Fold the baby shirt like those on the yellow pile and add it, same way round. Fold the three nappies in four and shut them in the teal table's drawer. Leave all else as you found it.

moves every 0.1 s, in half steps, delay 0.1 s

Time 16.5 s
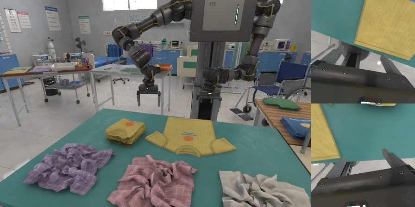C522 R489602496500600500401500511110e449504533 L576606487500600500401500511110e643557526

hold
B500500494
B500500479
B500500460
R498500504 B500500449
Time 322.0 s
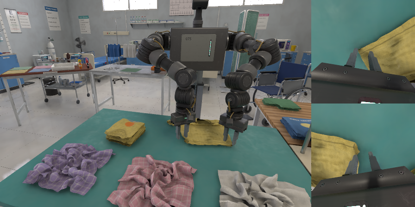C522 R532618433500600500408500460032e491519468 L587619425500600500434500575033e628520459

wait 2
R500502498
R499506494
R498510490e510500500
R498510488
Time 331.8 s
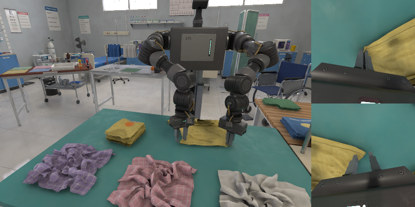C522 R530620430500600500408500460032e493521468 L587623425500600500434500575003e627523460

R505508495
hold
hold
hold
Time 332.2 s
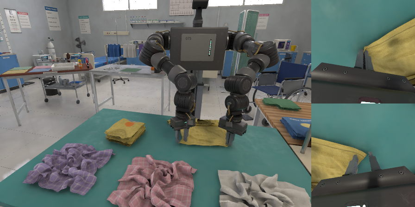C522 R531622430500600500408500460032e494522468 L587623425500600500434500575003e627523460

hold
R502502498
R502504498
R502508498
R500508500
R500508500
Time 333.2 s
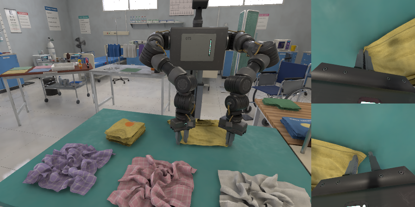C522 R531623429500600500408500460032e495523468 L587623425500600500434500575003e627523460

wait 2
R500508500500500500496
hold
R500506500
hold
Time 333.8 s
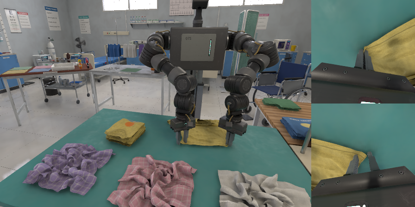C522 R531623430500600500408500460028e494523468 L587623425500600499434500575003e627523460

R498506498500500502495
R498508498
R498508498500500502496
hold
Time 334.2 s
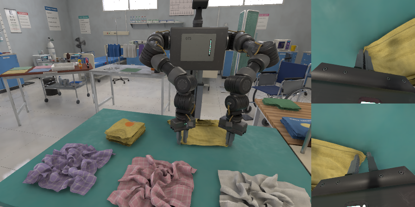C522 R531623429500600500408500460023e495523468 L587623425500600499434500575003e627523460

R498506500500500500496
hold
R496506499500500500496
hold
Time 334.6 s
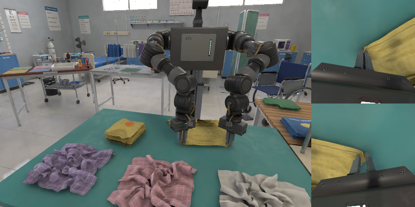C522 R532623429501600499408500460015e494523468 L587623425499600499434500575003e627523460

R496508499500500502497
hold
R498508500500502502497
hold
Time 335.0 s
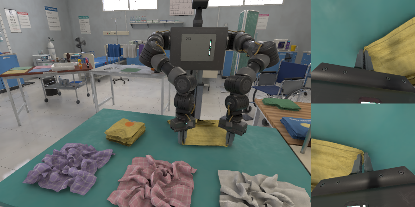C522 R531623429500600499408500460008e494523468 L587623425499600499434500575003e627523460

R498506500
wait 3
R496508499
hold
hold
R496506501
hold
hold
R498508498
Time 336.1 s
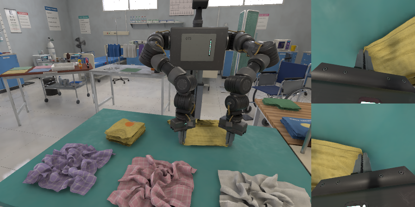C522 R531623429500600499408500460003e494523468 L587623425499600499434500575003e627523460

hold
hold
hold
R498506500
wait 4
R498508498
hold
hold
hold
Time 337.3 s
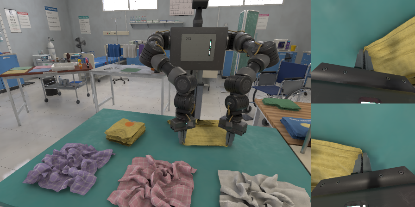C522 R532623429500600499408500460003e495523468 L587623425499600499434500575003e627523460

hold
R498506500
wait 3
R498508498
hold
hold
R498506500
hold
hold
R498508498
hold
hold
R498506500
hold
hold
R498508498
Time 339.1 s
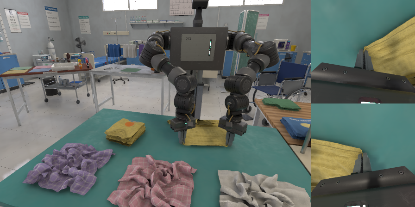C522 R532623429500600499408500460003e494523468 L587623425500600499434500575003e627523460

hold
hold
R498506500
hold
hold
hold
R498508498
hold
hold
hold
R498506500
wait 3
R498508498
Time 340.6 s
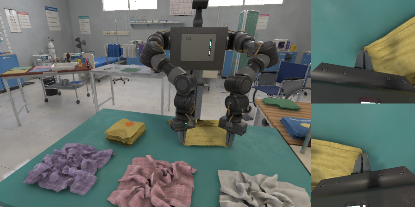C522 R532623429500600499408500460003e494523468 L587623425499600499434500575003e627523460

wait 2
R496502501502498500500 L502502500502502500500
R496496503502494500500 L502496502
R497486505500492500500 L505486505500504500500
R497476507500492498500 L505476507500506502500
R497466509500490498500 L508466511501508504500
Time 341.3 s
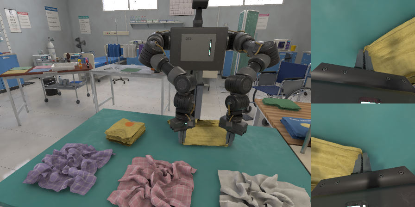C522 R531623430501600500409501458003e494523468 L587623425499600500435500576003e628522460

R500462510499488496500 L506464511501508504500
R500462510499486496500 L506462511501508504500
R498462512499486496500 L504462512500510502500
R498460512499484496500 L504460513501510504500
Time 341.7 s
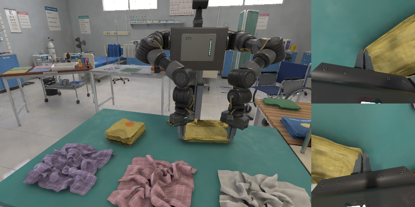C522 R531616432503600500413502451003e489518468 L588616427497600500439498579003e634517459

R498460514499484496500 L503462518499510504500
R499460516499484496500 L503460518499510504500
R499462518499484496500 L503462520501510504500
R499460520499484494500 L502458522501512506500
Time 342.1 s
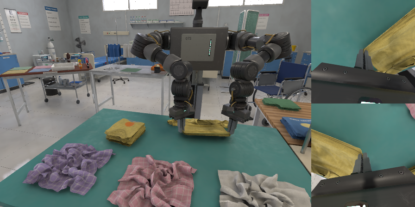C522 R531609434506600499418504443003e484513469 L589609430494600500444497583003e639512459

R500458524499482494500e467464507 L502458526501512506500
R501454528499480492500 L501456530499514506500
R501452532497478492500 L501454532499514508500e534464507
R502452534497478492500 L502452536499514508500
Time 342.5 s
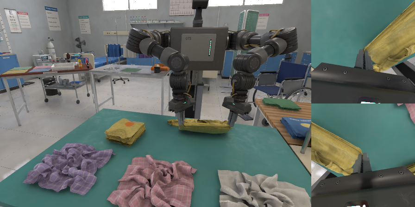C522 R531601438510600499426507434003e478506470 L589601434491600500450495587003e645507460

R500452536497478492500 L502450538499514508500
R500452538499478492500 L503452540499514508500
R500450538497478492500 L502452538500516510500
R503452540496478490500 L502452538500516510500
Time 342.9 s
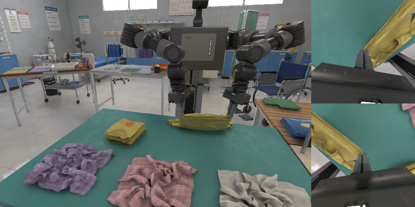C522 R531592445515599499436509424003e471501473 L589592441485599500459494591003e653500461

R503450540496478490500 L500450538499514508500
R502450538496478490500 L501450540497514509500
R500450536497480492500 L500450538497514509500
R502452536497482492500e471470521 L502452536497514509500
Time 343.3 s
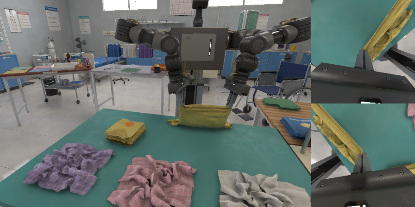C522 R531582452521598498448510415003e463496477 L589583448479598501468492594003e660496464

R502452534495482493500e473468523 L504452534499514508500e529468518
R502452534495482493500e471472523 L504452534499514508500
R502450534495484493500e473474523 L502450534497512509500
R502448534496484490500e472472525 L502448534497512509500
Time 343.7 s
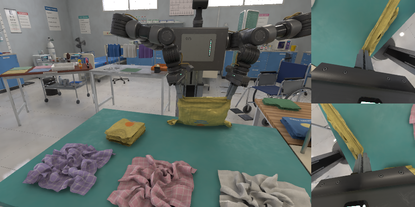C522 R532574458526597498459509409003e458490481 L590574455474596501476492597003e666490467

R502446534496484490500 L504444534497514509500
R502444536494482491500 L504442536498514511500
R502442536494484491500 L502442536496514511500
R502442536494484491500 L502442536496512511500
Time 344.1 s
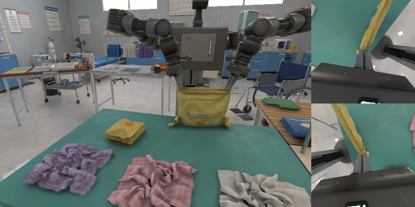C522 R532564465532595498469508405003e453485486 L590563461468595502485493599003e672485471

R502440536494484491500 L502442536497514509500
R502442534494484491500 L504442536497514509500
R502444534494486491500 L504444536497514509500
R501448532495486493500 L503446532495512509500
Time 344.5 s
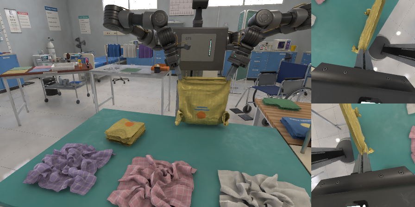C522 R533552472538593497479506402003e447481491 L590553468462593502494495600003e677481475

R501450532495486493500 L501448530495510509500
R503452528495488493500e481476530 L503454528497510509500e525476528
R502456526495490493500 L502458526497510509500e523478527
R502462522495492495500 L502464524497508507500e520484523
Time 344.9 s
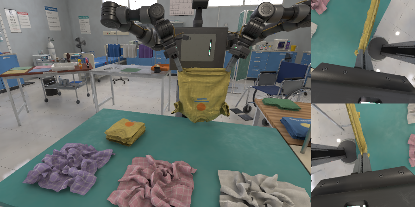C522 R533543477543590498488503401003e443477497 L591543474457590502501498600003e682477480

R501468520495492495500 L501468520497506505500
R500476514497494496500 L502474514499506504500
R500480510497496496500 L501480508
L501490506
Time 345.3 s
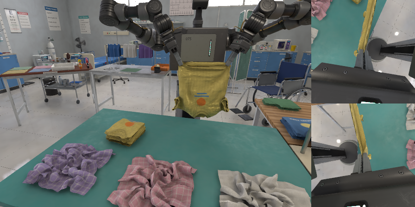C522 R533537481546589497493500400003e440474501 L591537478454589503505500600003e686474484

hold
L500500500498500500500
hold
L500500500
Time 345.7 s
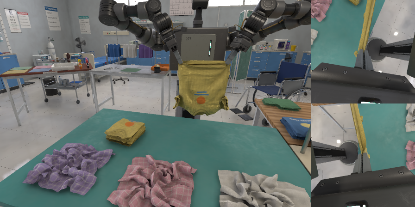C522 R533535482547588497493500400003e440474502 L591536478453588503506500600003e686474485

hold
hold
hold
hold
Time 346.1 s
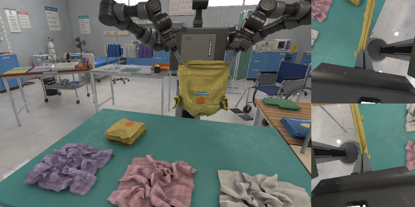C522 R533535482547588497493500400003e440474502 L591536478453588502506500600003e686474485

hold
hold
hold
hold
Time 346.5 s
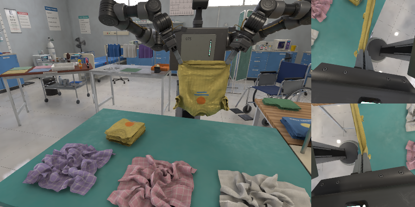C522 R533536482547588497493500400003e440474502 L591536478453588502506500600003e686474485

hold
hold
hold
R499500506 L501500506
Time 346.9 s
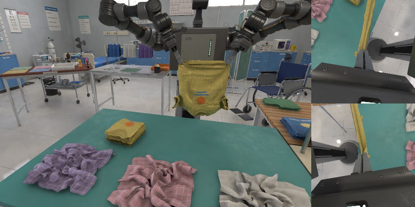C522 R533536482547588497493500400003e440474502 L591536478453588502506500600003e686474485

R500502510 L502502510
R500504514500500502500 L502504514500502498500
R501506516 L503506516
R500508512501500504500 L502508512499500496500
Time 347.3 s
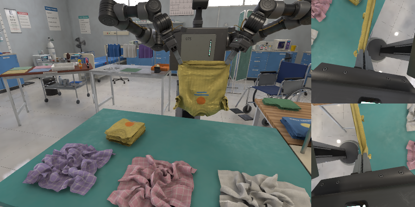C522 R533536483547588497493500400003e440474502 L591536480453588503506500600003e686474485

R499510508 L501510508
R500512500 L500512502
R499516496502500502500 L501516496502500498500
R500522488503502504500 L500522488501498496500
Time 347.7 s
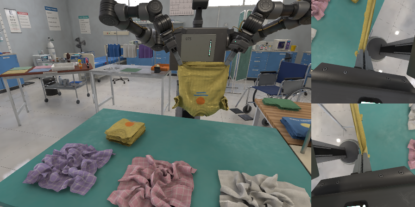C522 R533538485545589497493500400003e440474501 L591538481455589502506500600003e686474484

R499526484503504504500 L499526484503496495500
R499528480503504504500 L499530480
R496530478503504504500 L500530478502494498500
R498532476503506504500 L500532476501494496500
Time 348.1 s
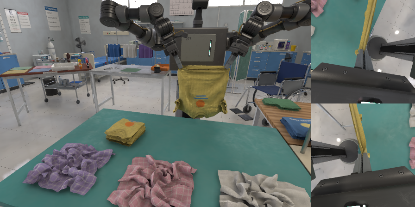C522 R533542482544590498492502400003e442476498 L591542479456590503504499600003e684476482

R498534476503506504500 L500532476501494496500
R497536472501506504500 L499536472501494494500
R496538466501508506500 L498538466501492494500
R496542460501508508500e520512476 L497542460501492494500e476514480
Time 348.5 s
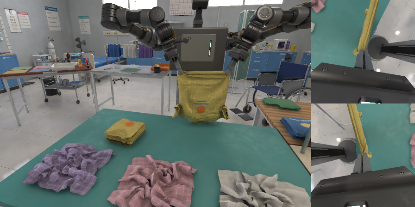C522 R533548478542591498488503401003e444480495 L591549474459591502500497600003e682480478

R497544456501508508500e522514474 L497546458501492494500
R496548452501510508500e524518474 L498548452501490492500
R496550452501510508500e522520474 L498550450501490492500
R496552448501512508500e524522474 L498550448501488492500
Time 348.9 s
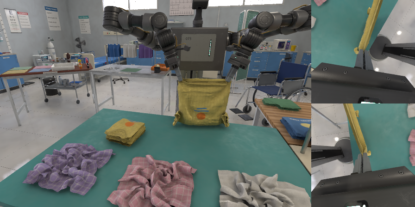C522 R533557470537593497482503402003e448483490 L590557466462593501494496600003e677483474

R495550446501512508500 L498552448501488492500
R497552446501514508500 L497552446499486492500
R497552446499512508500 L497552444499488492500
R495554446499514508500 L497552446499488492500
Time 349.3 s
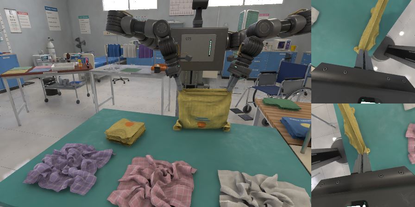C522 R532566460532594495475504403003e453488485 L590567456467594499486496599003e671488470

R495552446500514510500 L497554446500488490500
R495552446502516510500 L498552448498486490500
R497552446501518508500 L497552446499484492500
R495554446501522508500 L499554445499484492500
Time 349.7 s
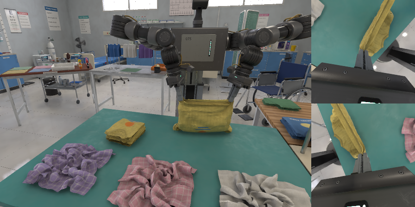C522 R531577450526596493466503406003e459493479 L589577446473596497478497598003e665494466

R495558446501524508500 L499558443499484492500e457526483
R497558442501526508500 L497558442498484490500
R495560442501528508500 L496558440496482490500
R495558442501528508500e547532478 L497558442496482490500
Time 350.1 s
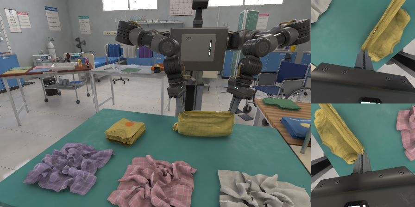C522 R531587439521597491453502412003e466500475 L589587436478597494469499595003e657499463

R497556442499528508500e547530480 L497558444497482492500
R497554444499528506500 L497554444497484492500
R497552446499526506500 L497552446497484492500
R496550450499524506500 L498548450497484492500
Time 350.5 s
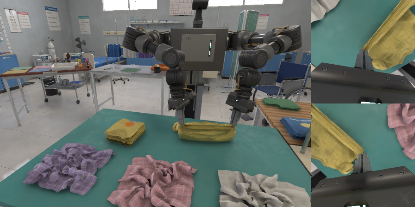C522 R530598428514598489438500422003e475506471 L588598425484598491458502591003e648506460

R496546452497522507500 L496546452495484493500
R497544456495520507500 L499544456495486493500
R497540460495516507500 L497540458493486495500
R498538462495514507500 L497536460493488495500
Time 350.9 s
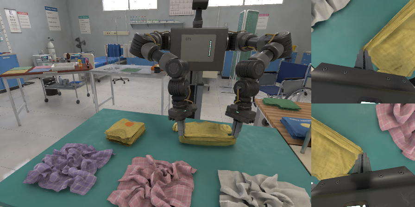C522 R529607419509599486427497432003e484513469 L587607416490599488450506586003e638513459

R496536462493514507500 L498536462493486495500
R498536462493512505500 L498536462493488493500
R496534464493512505500 L498534464493488495500
R496530466493510505500 L499530468491490495500
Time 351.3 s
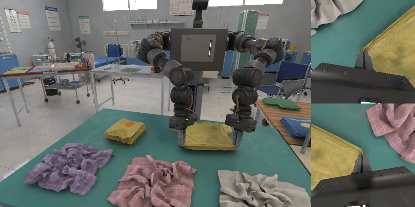C522 R529614412503598482422492439003e492519468 L587614408494598483443511582003e630519459

R497526472493510505500 L499528472491490497500
R498520478495508505500 L500520478493492497500
R499514484496506503500 L499514484496494499500
L499506492498496498500
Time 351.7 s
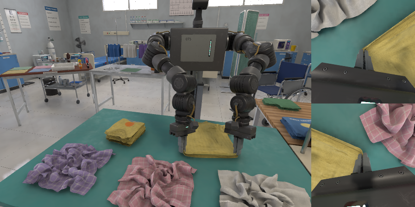C522 R528619406499598479418487444003e499524468 L587620403497598479439515578003e624524460

hold
R498500500
hold
hold
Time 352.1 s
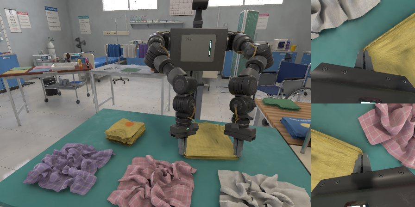C522 R528620405499598478418487445003e500526468 L586620402498597478438517576003e622526460

R500502500 L502502500
R498504500 L502506500
R498508498 L502510500
R498508498 L502510498
R498508498 L502510498
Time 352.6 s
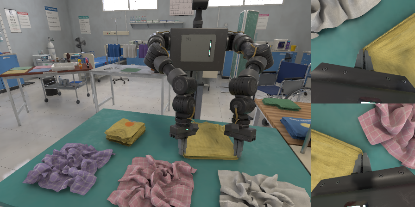C522 R528621405499598478418487445003e500526468 L587621402498597478438516576003e622526460

R498506498 L504508497500500500510
L504504499500500500505
L504502499500500498515
L502502500
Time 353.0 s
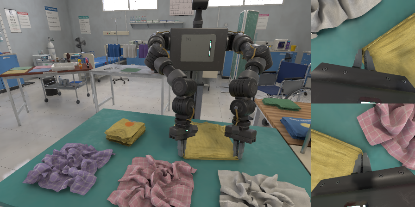C522 R528622405499598478418487445003e501527468 L587622401498597478438516576013e622527461

L502502498500500500519
L502502498
L502504500500500500503
L502500500
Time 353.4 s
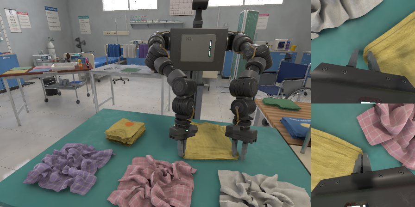C522 R528622405499597478418486445003e501527468 L588622401498597478438516576027e622527461

L502494502
L504486501500502500500
L504474499500504500503e509474494
L504466499502506498500e504468497
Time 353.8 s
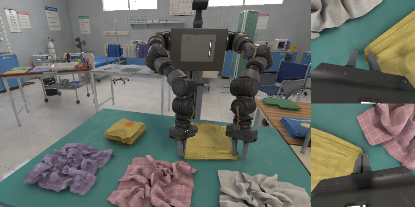C522 R528622405499598478418487445003e501527468 L588621401499597478438517577030e623526460

L500462502502506498500e503468495
L501466504502506498500e508472497
L502468502502506500500
L500474502502508498500
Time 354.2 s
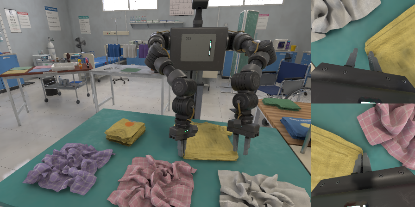C522 R528622405499598478418487445003e501527468 L588615401499598478441517579033e624521460

L499480506504510497503
L494482511504514497500
L490484516504516497500
L486484525504520497500
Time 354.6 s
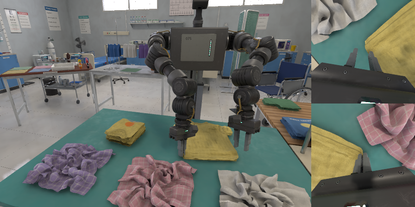C522 R528622405499598478418486445003e501527468 L588611402499598480446516583036e624517459

L482484529504522497500
L477484534506526499500
L474486539506528499500
L469486544506530499500
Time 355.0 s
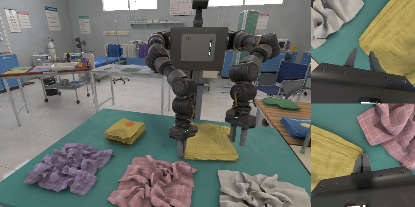C522 R528622405499598478418486445003e501527468 L585608407498598483459515590036e626513459

L467486548506534497500
L466488550506536497500
L462488553506538499500
L460488555506538501500e492474501
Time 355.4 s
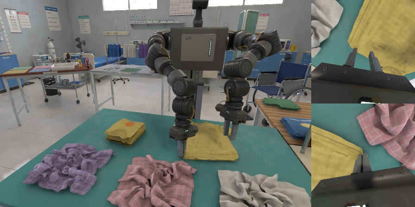C522 R528622405499598478418486445003e501527468 L579605415496599487479512597036e625510459

L458490555506540501500e488476502
L459490557506540499500
L460492555506540499500
L472492537504526501500
